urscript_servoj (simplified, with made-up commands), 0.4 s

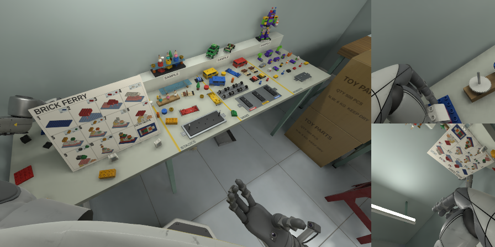R joints -43 20 -24 127 -39 62 -129, 229 -132 334, 13 28 95, 43 85 -31, 104, tips 9 -10 133, 25 112 135, 7 113 135, -11 113 131. L joints 31 83 -83 67 7 3 123, 558 715 47, 12 -19 -97, -85 -52 -1, 18, tips 14 -25 134, 19 -69 135, 7 -48 68, -11 -47 60. Torso joints 809. Base. Camera 125 17 700, 59 11 -80, 19 -98 0
right: servoj([-0.7536, 0.3478, -0.4105, 2.2153, -0.6792, 1.0876, -2.2471])
right: rq_move(0)
right: set_thumb([0.009, -0.010, 0.133])
right: set_index([0.025, 0.112, 0.135])
right: set_middle([0.007, 0.113, 0.135])
right: set_ring([-0.011, 0.113, 0.131])
left: servoj([0.5383, 1.4439, -1.4481, 1.1629, 0.1198, 0.0534, 2.1512])
left: rq_move(212)
left: set_thumb([0.014, -0.025, 0.134])
left: set_index([0.019, -0.069, 0.135])
left: set_middle([0.007, -0.048, 0.068])
left: set_ring([-0.011, -0.047, 0.060])
set_torso([0.809])
set_base([0.000, 0.000, 0.0000])

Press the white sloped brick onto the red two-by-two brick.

right: servoj([-0.7538, 0.3485, -0.4090, 2.2139, -0.6770, 1.0897, -2.2475])
left: servoj([0.5389, 1.4457, -1.4479, 1.1669, 0.1187, 0.0522, 2.1505])
left: rq_move(201)
left: set_thumb([0.014, -0.021, 0.134])
left: set_index([0.016, -0.074, 0.135])
left: set_middle([0.007, -0.048, 0.070])
left: set_ring([-0.011, -0.046, 0.062])
